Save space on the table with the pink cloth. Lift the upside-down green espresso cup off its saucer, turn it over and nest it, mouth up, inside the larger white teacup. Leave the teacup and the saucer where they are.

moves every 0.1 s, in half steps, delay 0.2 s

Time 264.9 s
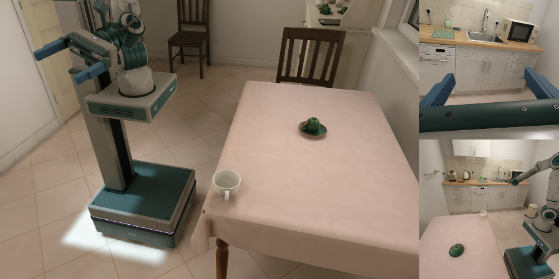C536 R415558396450512414415472545110e426503518

hold
R514506508502496500500
R536516520504490499500
R563526534506482499500
R587534544508476499497
R598540552510474498500
R601540554510472498500
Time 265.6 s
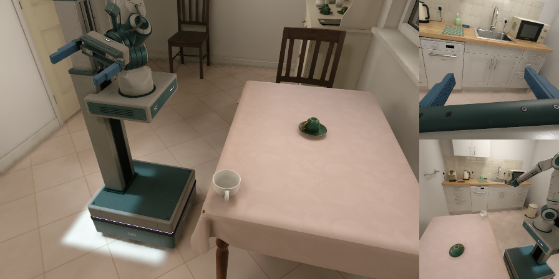C536 R427563402461516409410471534107e424502522

R601542554510472498500
R601542554510472498497
R601542556510472500500
R601540556510472500500
R601542556510472498500
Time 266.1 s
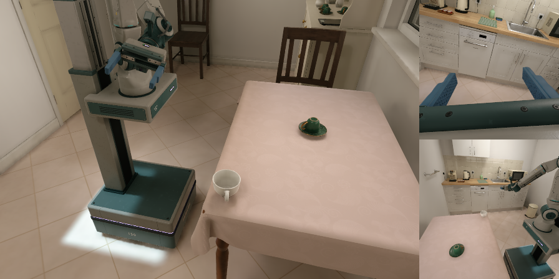C536 R454574417485524404405470508104e424502527

R601544556510470498497
R601542556510470498500
R601540558510472498500
R601542558510472498500
R601542558510472498500
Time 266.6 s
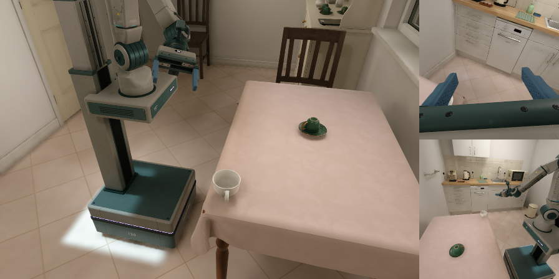C536 R480585432510533406406472481101e428502527

R599540558510472498500
R600540560510472498496
R600542560512470498500
R602542560512470498497
R600540560510472500500
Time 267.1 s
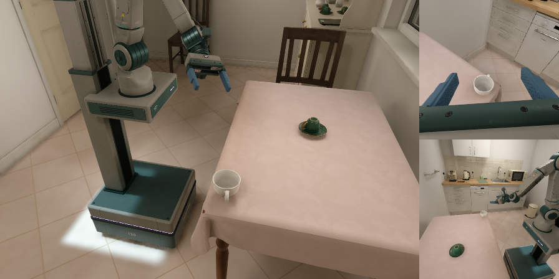C536 R507596447533541415414476455097e438504523

R600540562510472500500
R600540560510470498500
R598540560510470498497
R598540560510472498500
R598540562510472498500
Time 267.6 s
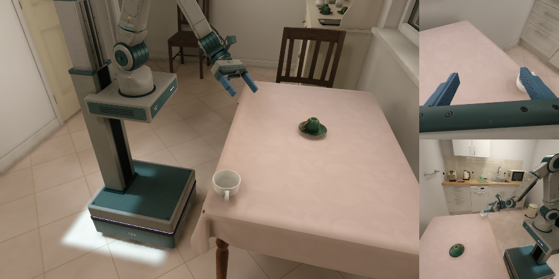C536 R533607463554548430429482432093e451509519

R598540562510470498500
R596540561510470498500
R596538563510472498500e551536469
R598538562510472496496e551540467
R598538560510472496500
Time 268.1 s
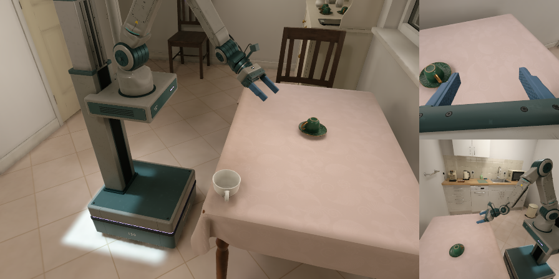C536 R559618480570552451448489415093e465517513

R596540561510472498500
R593542559510472498500
R590548553510474498500
R581556537506480499500
R569564523504486499500
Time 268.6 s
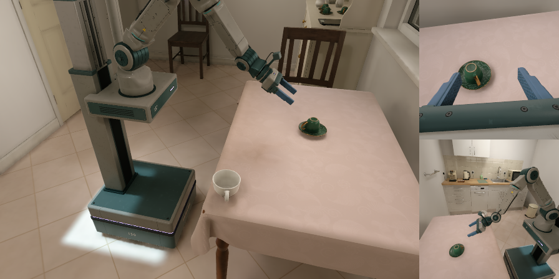C536 R584629495580555474470498405089e480531506

R552562509
R536554496502496498500
R519534493
hold
hold
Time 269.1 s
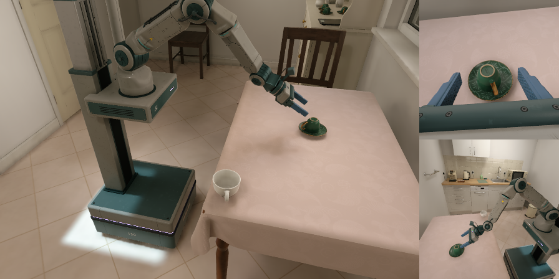C536 R597644498582555481477500403089e491546501

hold
R502504500500500500496
R508512499
R516526499500500500495
R524540500
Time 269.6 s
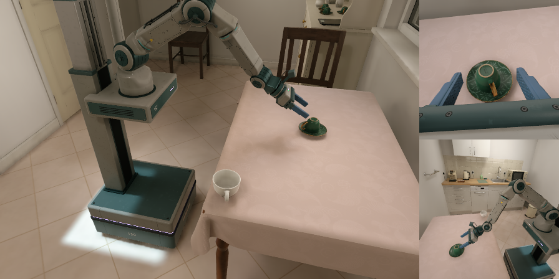C536 R597645498582554481477500403085e491547501

R529550501500500500495
R530550499
R528544499500500500497
R526536498
R522530496
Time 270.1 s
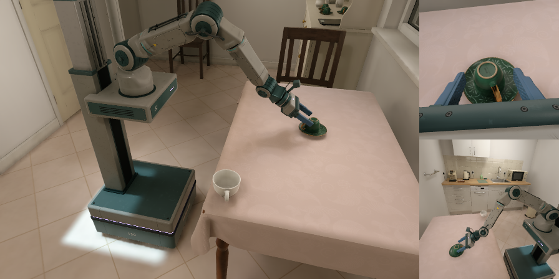C536 R605656497582554481477500403072e498559501

R517522495
R512516498
R508508499
R502504500500500500497
R500500500500500500497
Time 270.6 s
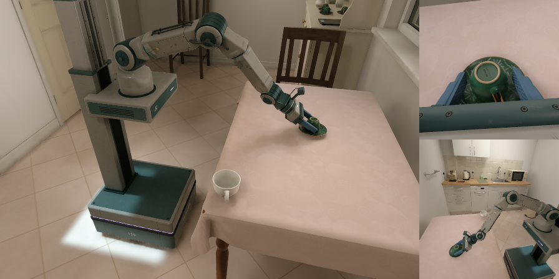C536 R609662497582554481477500403072e501566501

hold
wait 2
R500498500500500500495
hold
R500500500500500500495
hold
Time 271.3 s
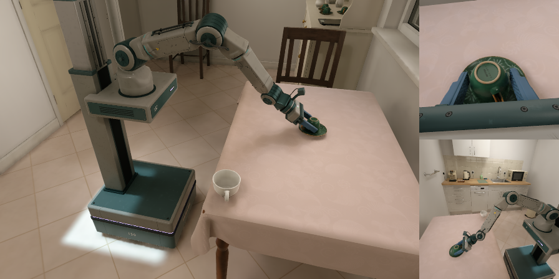C536 R609662497582554481477500403064e501566501

R500500500500500500495
hold
R500500500500500500495
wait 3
R498488500
R498476500500502500500
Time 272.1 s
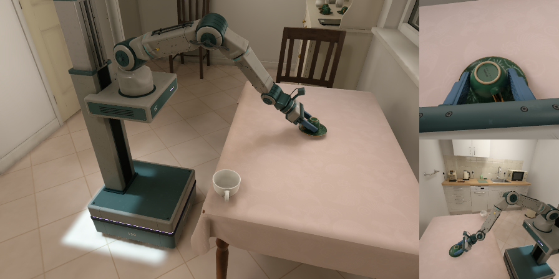C536 R609662497582554481477500403058e501566501

R493464497512510498500
R487460498526522496500
R475466494539538493500
R467474496551550489500
R458488491562562483500
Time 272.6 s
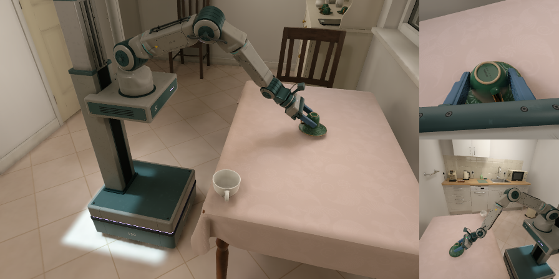C536 R606654496580556477462517409058e498559501

R451498488567572478500
R443502489569576476500
R439502490566578472500
R433502487562582469500
R431502488559584467500
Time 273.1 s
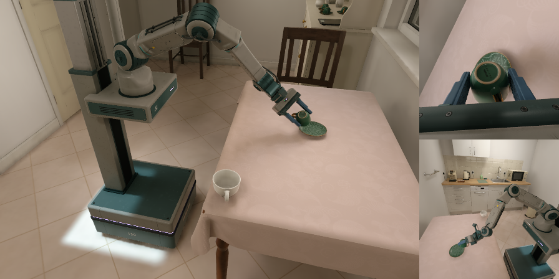C536 R593652494572558462431567473058e492557492

R429500488554584462500
R427500486550584459500e491522469
R425502489547584453500
R425502487544586450500
R427500488539584446500
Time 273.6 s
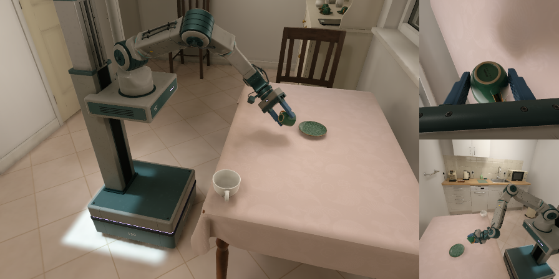C536 R574653491555559441471580553058e489561483

R431502490535584443500e498536474
R435506491532582438500e500546474
R439512490529578434500e500550476
R446518491527574430500e500556476
R452524494525570431500e504548485
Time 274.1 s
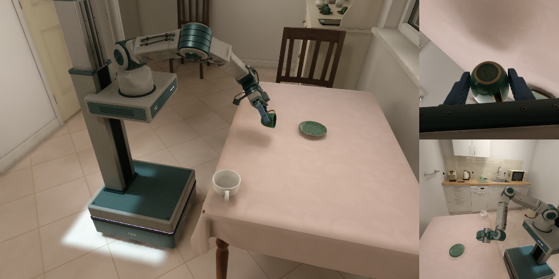C536 R556654488536556426557549566058e488570477

R462528494518560440500e510532500
R471526497512546453500e508528501
R479522497507530470500
R489516498505516483500
R496508499
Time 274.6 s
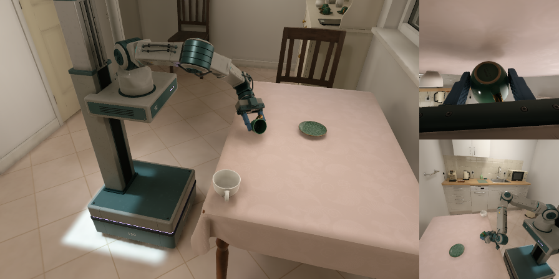C536 R546660487525553419595503532058e489580475

hold
R500500500500500500500
hold
hold
hold
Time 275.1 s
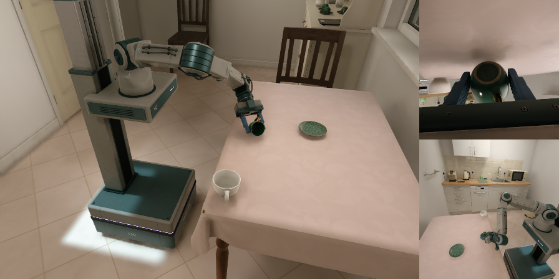C536 R546661487525554419596500529058e489581474

R500502500
R500506500
R500510500
R500512500
R500512500
R500512500
R500500500
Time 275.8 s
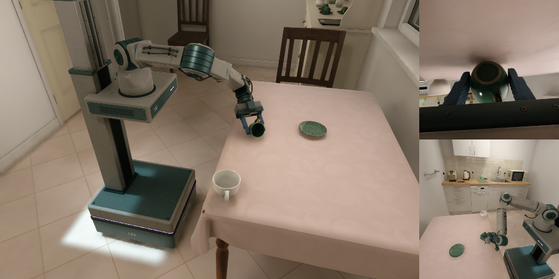C536 R546663487525553419596500529058e490582475

hold
hold
hold
hold
hold
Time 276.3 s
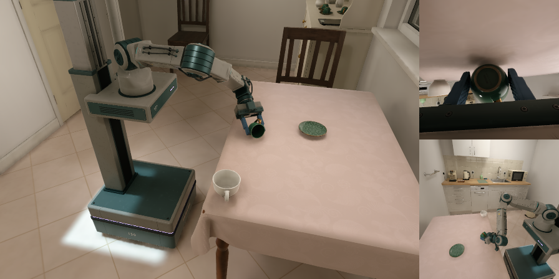C536 R546663487525554419596500529058e490582475

R498498502500500498524
hold
R500500500500500500500
hold
R500498500502500502500
R498490502511496502500
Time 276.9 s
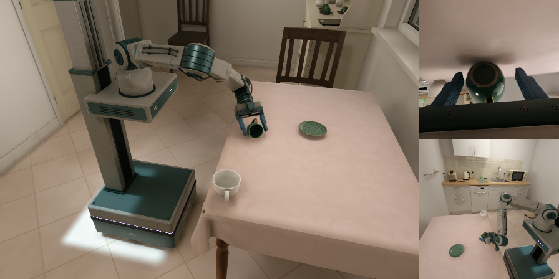C536 R546663487525553419596500529082e490582475

R498480502519492505500
R498470502528488507500
R499466506534486508500
R499464506536484508500e435468450
R499466504536484508500
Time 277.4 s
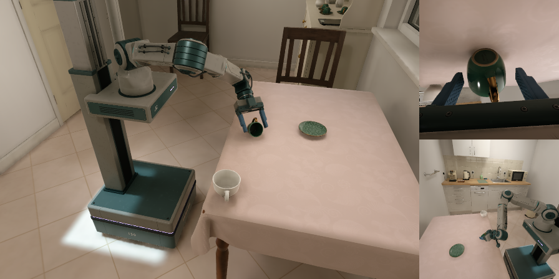C536 R546658488528569433593498537082e481575468

R499466504536484508500
R501468504536484508497
R502472500536484508500
R503478495536484508495e447514464
R503482495536484508500
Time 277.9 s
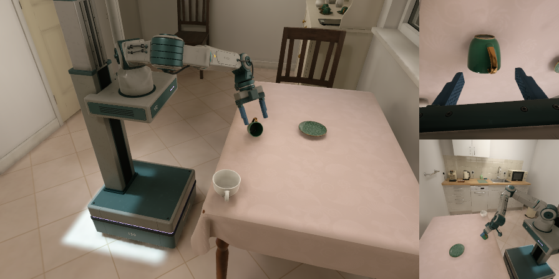C536 R545649489529588463587491548079e465570457

R505486493536486510495
R508488490536486510500
R508494490536484508495
R508496488536484508500e480550481
R508498488536484508495e489554486
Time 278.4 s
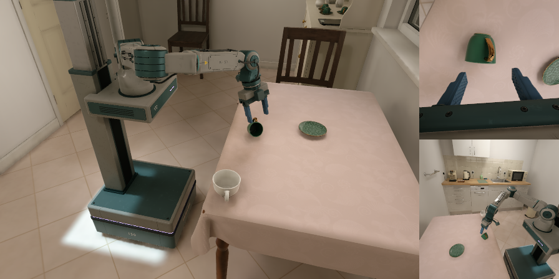C536 R547645487524597497581481555065e455577450

R508502490536484508500e498558490
R509504492534484508495
R507508493534486508500
R507508495534486508495
R507510495536484508500
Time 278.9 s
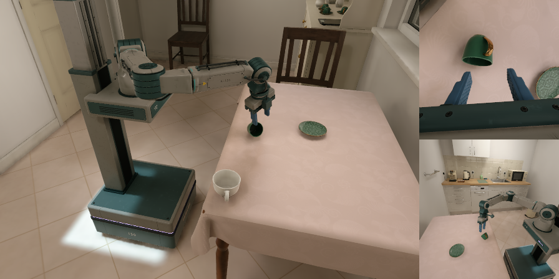C536 R549646485515594531575469559055e455591448

R507512495536484508495e529554513
R507514495534484510500e536554520
R507512495532486509495
R506508499528488507500
R504506499519492505495
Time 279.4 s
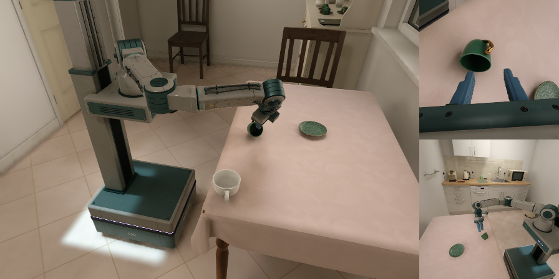C536 R551649483500578562569455556040e463604452

hold
R500502500502500500495
R498500498500500500500
R500500498500500500496
hold
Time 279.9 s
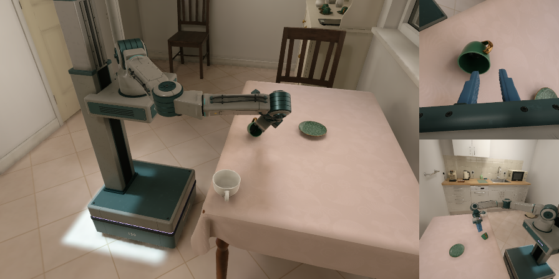C536 R552649483497574567569453555030e466606454

R499502504500498498497
R494504513499496492500
R492508522498494486496
R489512528499494484500
R489516530500494486500
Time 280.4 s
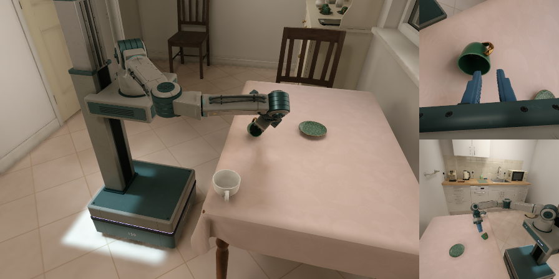C536 R551650485499575566565450557019e463607453

R494520525500496490500
R499518520501498496497
R500516514e498516502
R500510510e500512502
Re502508502
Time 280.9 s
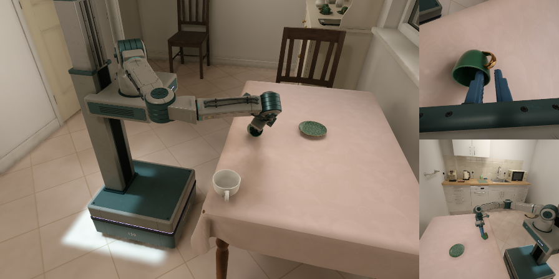C536 R549655492503574567559445559016e460612451

R500502502
hold
R500500500
R500498500500500500495
hold
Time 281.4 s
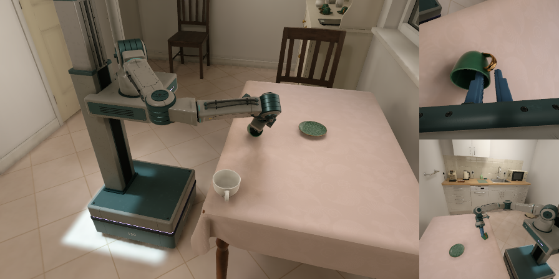C536 R549656492503574567559445559016e460613452

R500500500500500500496
hold
R500500500500500500497
hold
hold
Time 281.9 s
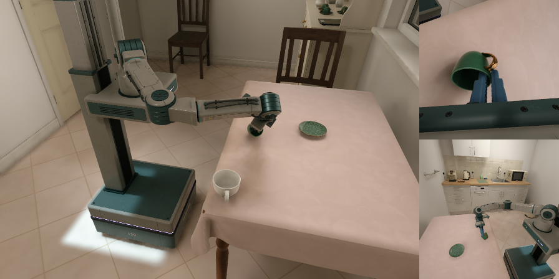C536 R549656492503574567559445559005e460613452

hold
R494484491491500497500
R490466479485500495505
R484446466477500494500
R478440457472500493500e470442481
R472446444470500491500
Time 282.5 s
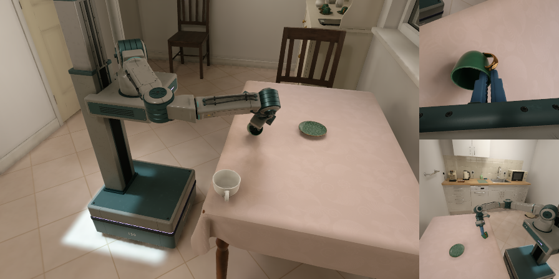C536 R548651489505579561558448563005e457605449

R468462432470500491500
R467476425470500493500e455456484
R466484423472500493500e449470485
R464488421472500493500e449470486
R464490421472500493500e449470488
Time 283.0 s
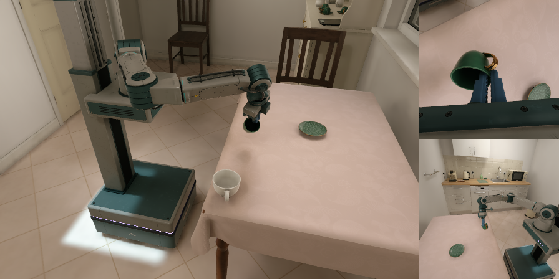C536 R540640473511592538554463575005e445593444

R464490421472500493500e450474490
R466488421472500491500e446476491
R464490421472500491500e448478493
R464492421474500492500e446480495
R466492421474500492500e449484497
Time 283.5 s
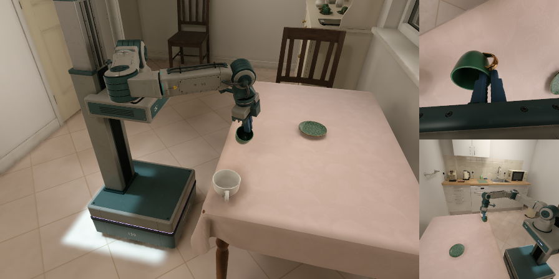C536 R531638452519597514552478583005e431587442

R466496421474500492500e453486498
R469498428477502494500e453494498
R471502436479502496500
R474506442483500495500
R474508442483500495500
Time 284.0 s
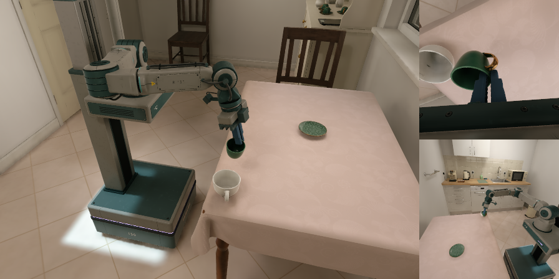C536 R522637432525596492551493586005e419584441

R476508441485500495500e465510500
R476510445485500496500
R480510453487500496500
R486506466489500498500
R491502481
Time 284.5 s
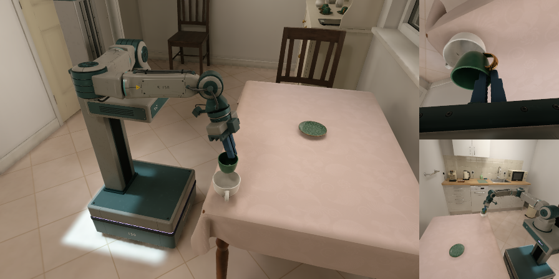C536 R516639417529593479551504586005e411585441

hold
R500500500
hold
R502502500
R504510497500500498500
R507520493
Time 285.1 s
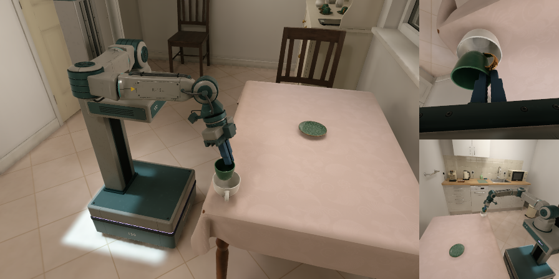C536 R515640413530592476551506586005e410585441

R505528493e504524497
R505530495
R502532498
R500532500
R498526500
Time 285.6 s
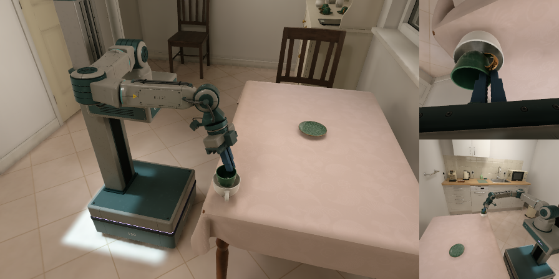C536 R516647412531592476551506586005e411590441

R500518500
R500510500
hold
hold
hold
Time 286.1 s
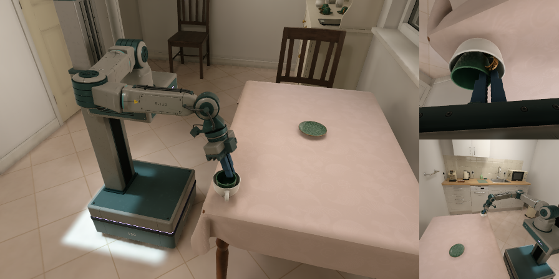C536 R516652412531592476551506586005e411591440

R500502500
R500506500
R500510500
R500510500e500510500
R500500500
hold
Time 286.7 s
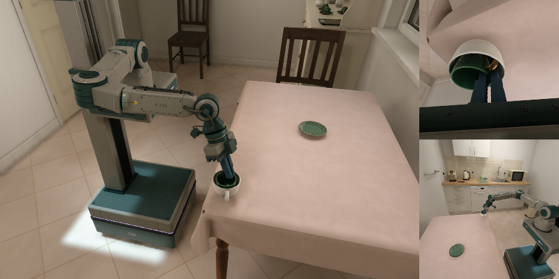C536 R516653412531592475551506586005e411592440

hold
hold
hold
hold
R498498500500500500510
R498498498500500500508
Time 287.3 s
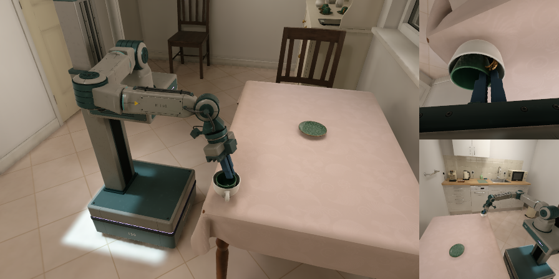C536 R516653412531592476551506586005e411592440

R497500496
hold
R500498500
R498490500
R498482502
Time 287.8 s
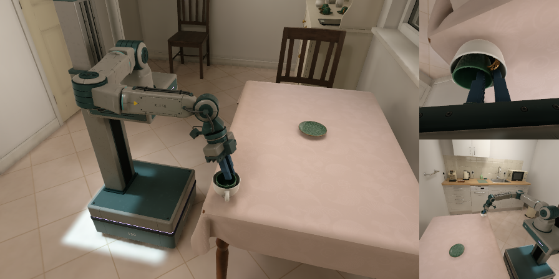C536 R515653411531592476551506586013e411592440

R496472503
R497462505500500500514
R493446505
R489434508500500500533e489464504
R486430511e485466505
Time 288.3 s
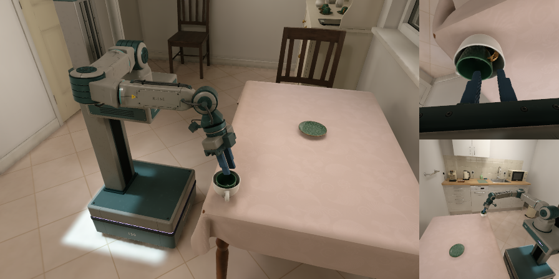C536 R514644412531592476551506586027e410586441

R486434513500500500535e485464507
R486438513e487464508
R488440510500500500522e489466508
R489448508e491474506
R491462508e493480505
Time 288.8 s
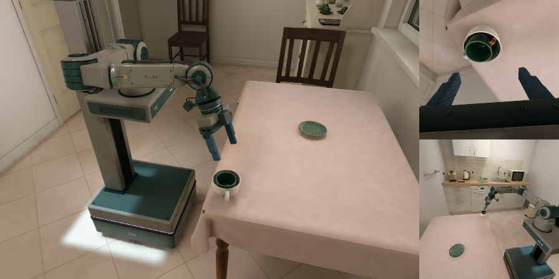C536 R511627415531592475551506586110e406577443

R495480505e496490503
hold
hold
hold
hold
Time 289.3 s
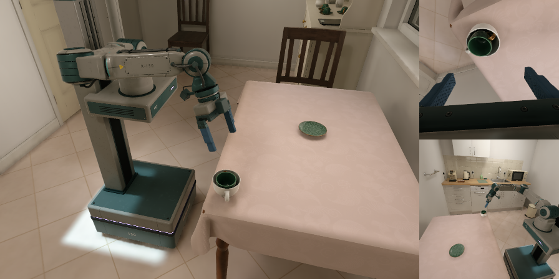C536 R509622416531592476551506586110e405575444

hold
hold
hold
hold
hold
